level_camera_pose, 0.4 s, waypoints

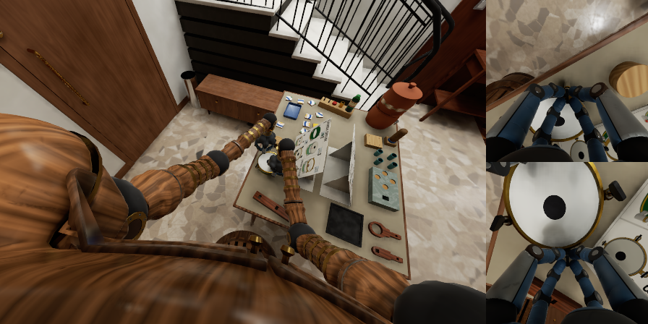R 217 940 474, 0 100 0, 81 -1 -59, 17, tips 0 -18 178, 17 2 179, 2 18 177, -15 -1 178. L 145 939 652, 0 100 0, 12 0 99, 14, tips 0 18 178, 18 -1 178, 1 -16 178, -18 2 178. Base. Camera 1017, 0 86 50, 100 0 0
R554735368500600500581499441017t500500500i500500500m500500500r500500500 L536735413500600500512500599014t500500500i500500500m500500500r500500500 B500500500

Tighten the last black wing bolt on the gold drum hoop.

R554735368501600500600499505036t500490501i512498500m498509501r488501501 L536735413500600500447500585036t500511500i509501500m499487500r490499501
